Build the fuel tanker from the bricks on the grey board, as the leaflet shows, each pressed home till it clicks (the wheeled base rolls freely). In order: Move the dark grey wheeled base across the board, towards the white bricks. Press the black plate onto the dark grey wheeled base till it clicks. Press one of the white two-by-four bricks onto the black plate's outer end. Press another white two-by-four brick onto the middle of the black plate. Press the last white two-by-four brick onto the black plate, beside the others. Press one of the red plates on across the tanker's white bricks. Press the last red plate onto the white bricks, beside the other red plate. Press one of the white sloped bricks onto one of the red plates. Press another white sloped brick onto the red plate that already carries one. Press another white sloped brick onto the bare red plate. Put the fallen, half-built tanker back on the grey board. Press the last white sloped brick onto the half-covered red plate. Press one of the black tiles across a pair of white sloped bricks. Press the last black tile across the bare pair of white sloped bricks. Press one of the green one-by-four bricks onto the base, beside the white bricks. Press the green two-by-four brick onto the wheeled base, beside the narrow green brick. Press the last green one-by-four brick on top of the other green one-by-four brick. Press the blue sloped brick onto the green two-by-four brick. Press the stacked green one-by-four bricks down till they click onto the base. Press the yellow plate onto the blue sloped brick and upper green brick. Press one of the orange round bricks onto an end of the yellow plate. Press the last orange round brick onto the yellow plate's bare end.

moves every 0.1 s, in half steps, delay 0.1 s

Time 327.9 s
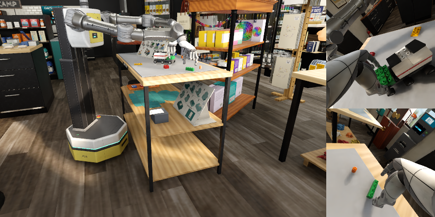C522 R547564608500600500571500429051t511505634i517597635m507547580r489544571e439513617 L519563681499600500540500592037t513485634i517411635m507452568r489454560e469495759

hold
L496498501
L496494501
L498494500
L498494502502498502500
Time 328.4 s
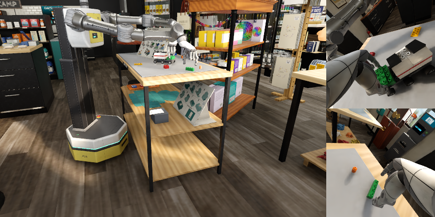C522 R547564608500600500571500429051t511505634i517597635m507547580r489544571e439513617 L519563681499600500540500592037t513485634i517411635m507452568r489454560e469495760

hold
L496500501
L496502501
L496502501
L496502501
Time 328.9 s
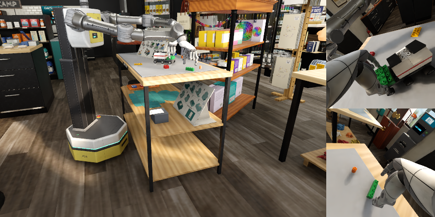C522 R547564608500600500571500429051t511505634i517597635m507547580r489544571e439513617 L519563681498600501539499592037t513485634i517411635m507452568r489454560e469494759

L496504501
hold
hold
hold
Lt505477497i500523497
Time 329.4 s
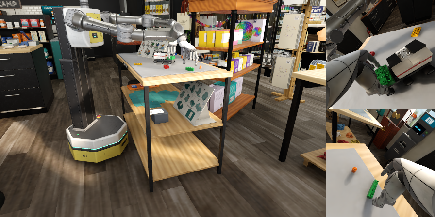C522 R547564608500600500571500429051t511505634i517597635m507547580r489544571e439513617 L519563681499600501539500592037t513485634i517411635m507452568r489454560e469495759

Lt505477497
Lt505477497
L498502500500500500500t505477497
hold
hold
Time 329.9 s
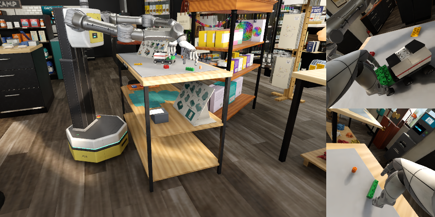C522 R547564608500600500571500429051t511505634i517597635m507547580r489544571e439513617 L519563681499600501540500592037t513485634i515412635m507452568r489454560e469495759

hold
L496510501t505473495i503527495
L496516501t506467493i504533493e501508484
L496522501t506466492i504534492
L496526503t506465492
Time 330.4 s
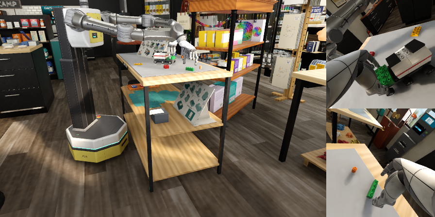C522 R547563608500600500571500429051t511505634i517597635m507547580r489544571e439513617 L519564681499600501540500592037t513485634i515412635m507452568r489454560e469495758

L496532503t503466492
L498532502t503466493
Lt503465493
Lt503465493
Lt503465492
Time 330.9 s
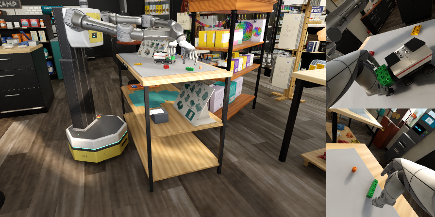C522 R547563608500600500571500429051t511505634i517597635m507547580r489544571e439513617 L519565681499600501540500592038t513486634i515413634m507452568r489454560e469496758

Lt503465492
Lt503465492
Lt503465493
R498500500 Lt503467494i505531494
R496508503 L496518503t502469495i504528495
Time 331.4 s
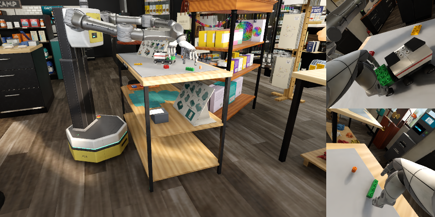C522 R547564608500600500571500429051t511505634i517597635m507547580r489544571e439513618 L519565681499600500540500592038t513486633i515413634m507452568r489454560e469496758

R495518505 L496510503t502477497i503521497
R497526505 L496504501t501492500i500507500
R496528503 L496498501t500500499i499500500
R494524501 L496496501t500500499i499499500
R494516499t501503500i500497500 L496496501t500500499
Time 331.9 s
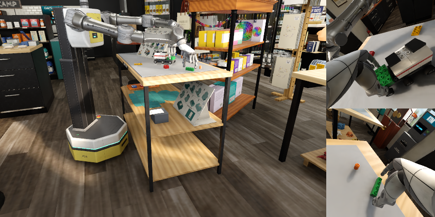C522 R547570609500600500571500429051t511505634i517597635m507547580r489544571e439516619 L519565680498600501539500592040t512488633i515412635m507452568r489454560e469495758

R492508500t501506500i500493500 Lt500500501i500499500
R492502502t502509500i500490500 Lt500502501i500498500
Rt502510500i500489500 L496496501t499506501i500493500m500501504r500501503
Rt502511500i500495500 Li501493500m500501507r500502506
Rt500504500i500495500 Lt500503500i501496500m500502508r500503507
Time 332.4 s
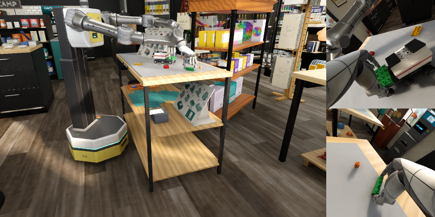C522 R547572608500600500571500429040t512512634i517589635m507547580r489544571e438517619 L519564680499600501540500592045t512491634i515409635m507452569r489454561e469495758

Rt500512499i501486499m500500498r500500497 Lm500500507r500502507
Rt501520498i502477497m500500496 L496496501t500499500i500500501m500500505r500501505
Rt501523497i502476496r500500497
Rt501524497i502476496m500500497r500500497 Lm500500502r500500502
Rt501524496m500500497r500500497
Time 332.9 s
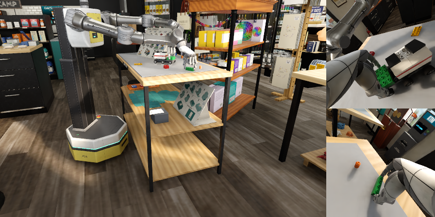C522 R547572608500600500571500429038t512513634i517587635m507547576r489544568e438517619 L519564681499600501540500592049t511494634i516404636m507453579r489457570e469495758

Rt501524496m500500497r500500497
Rt501524496m500500497r500501497
Rt501524496m500500497r500501497
Rt501524496m500500497r500501497
R494494501t501524496m500500497r500501497 L498490500
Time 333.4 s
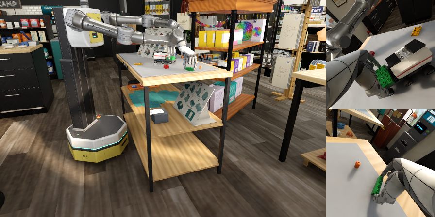C522 R547572608500600500571500429038t512513634i517587635m507547571r489545563e438517619 L519564681499600501540500592049t511494634i516404636m507453580r489457571e469495758

R492486502t501523496m500501497 L498478500
R489478508500494500500t501523496r500501498 L495462505500498500500
R484474520500482500500t501524496r500501499 L492448510500492500500e501470516
R477474536502466500500t501524496 L489436527500486500500e498458539
R471480549502452500500t501524497 L485430546500482500500e489452566
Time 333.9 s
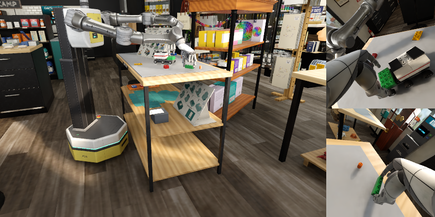C522 R546568612500600500577500436038t512513634i517587635m507548568r489546560e437517614 L518556682499600501536499593049t511494634i516404636m507453580r489457571e469490762

R468482564500444500500t501524497e474510446 L479424568500480500500e486450587
R463484575500442500500t501524496e481506457 L475424585500478500500e471450596
R461480586502442500500t501524496 L475420593498478500500e466448599
R455480595502442502500t501524496 L472420598498478502500e457450597
R454478602500442502500t501524496 L472420598500478502500e451454590
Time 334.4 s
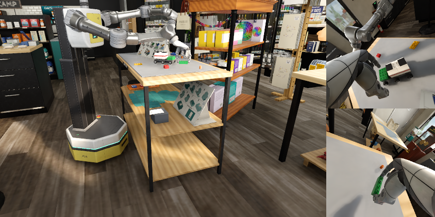C522 R537563631501600500598499482038t512513634i517587635m507548568r489546560e430520599 L513535702499600500517500599049t511494634i516404636m507453580r489457571e462475787

R451478608500442500500t501524496 L471418596500478502500e446454583
R449478609502442500500t501524496 L471418596500478502500e443460577
R451476606502442502500t501524496 L474418598500478502500e440464572
R454476602502442502500t501524496 L478424599500478502500e438466564
R459480595502442502500t501524496 L483428602500478500500
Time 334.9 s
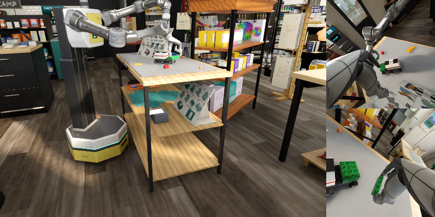C522 R525557659501600499594499534038t512513634i517587635m507548568r489546560e429519597 L506514729499600500496500600049t511494634i516404636m507453580r489457571e446462811

R462482582502440502500t501524496 L492438610502478500500
R468484572502440502500t500524496 L504448616502478502500
R472488561502442500500t500524496 L516464617500478502500
R478494550502442500500t500524496 L527478619500478502500e470500525
R483500536502448502500t500524496 L531492620502478500500e475502519
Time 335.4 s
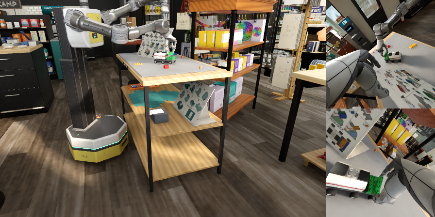C522 R516554679501600500563499578038t512513634i517587635m507548568r489546560e433515602 L507501759499600499475501597049t511494634i516404636m507453580r489457571e429458826

R490510519502458502500t500524496 L531504620502478500500e481506516
R493512506500474500500t500524496 L521520618502478500500
R496506501500488500500t500524496 L506534615502478500500
Rt500524496 L491550612502478500500
R498496498t500524496 L477560605502478500500
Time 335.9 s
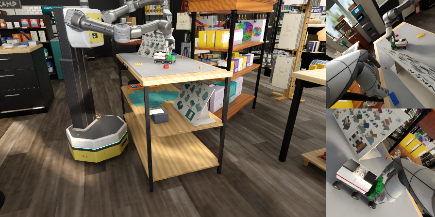C522 R514557683501600501540499592038t512513634i517587635m507548568r489546560e436513607 L513505788499600499458500591049t511494634i516404636m507453580r489457571e421460833

Rt500524496 L465568597502478500500
Rt500524496 L458572593502478500500
Rt500524496 L458574591502478500500
Rt500524496 L457574589502478500500
Rt500524496 L457574589500478500500
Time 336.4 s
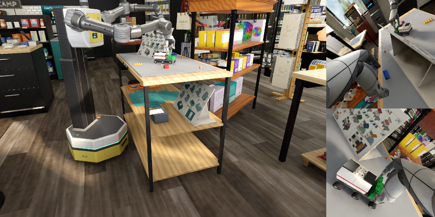C522 R514556683500600501540499592038t512513634i517587635m507548568r489546560e436513607 L503526818499600499439500579049t511494634i516404636m507453580r489457571e406463842

Rt500524496 L455576589500478498500
Rt500524496 L455576589502478498500
Rt500524496 L457572589502478500500
Rt500524496 L460568582500478500500
Rt500524496 L463562575500476500500
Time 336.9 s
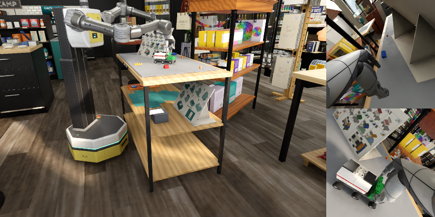C522 R514556683500600501540499592038t512513634i517587635m507548568r489546560e436513607 L494545840499600499425500566049t511494634i516404636m507453580r489457571e396464845

Rt500524496 L467554566502476500500
Rt500524496 L472542553502478500500
Rt500524496 L478532541502480500500
Rt500524496 L484524530502484500500
Rt500524496 L489514517502490500500
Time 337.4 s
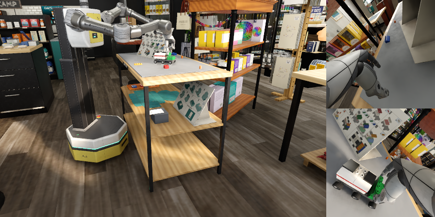C522 R514556683500600501540499592038t512513634i517587635m507548568r489546560e436513607 L486560858500600499412500548049t511494634i516404636m507453580r489457571e394465846

Rt500524496 L495504505
Rt500524496
Rt500524496 L498496498500500500500
Rt500524496
Rt500524496
R498498498t500524496
R499498496t499524496 L499496494
R501498496t499524496
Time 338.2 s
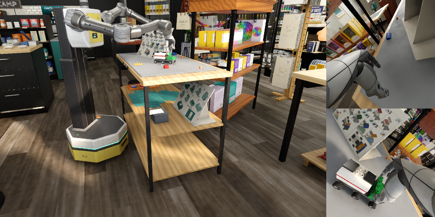C522 R515556683500600501540499592038t512513634i517587635m507548568r489546560e436513607 L485561859500600500411500545049t511494634i516404636m507453580r489457571e394466846

Rt499524496
Rt499524496
Rt499524496 L498498498
Rt499524496
R495502497t499524496
R495504497500502502500t499524496
R498504498t499524496
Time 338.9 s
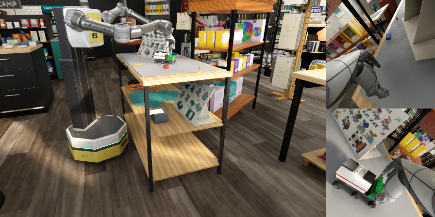C522 R515557682500600501540499592038t512513634i517587635m507548568r489546560e436513607 L485561859500600500411500545049t511494634i516404636m507453580r489457571e394466846

R498502498t499524496
R498502498t499524496
R498502498t499524496
R498502498t499524496
R498504498t499523496
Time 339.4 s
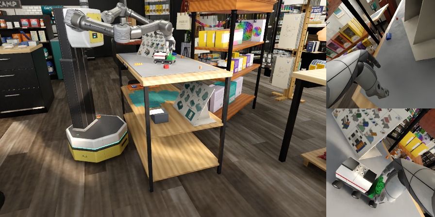C522 R515558682499600501541499591038t512513634i517587635m507548568r489546560e436514607 L485561859500600500411500545049t511494634i516404636m507453580r489457571e394466846

Rt499523496
Rt499524496
Rt499524496
Rt499524496
Rt499524496
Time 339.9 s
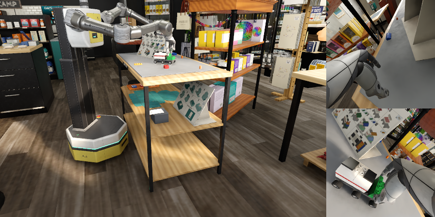C522 R515558682500600501541499591038t512513634i517587635m507548568r489546560e436514607 L485561859500600500411500545049t511494634i516404636m507453580r489457571e394466846

Rt499527495i502474495
R496508499t500534493i503467492
R496516499t500535493i503466492
R498522498t501535493
R497524496t501535492i504466492
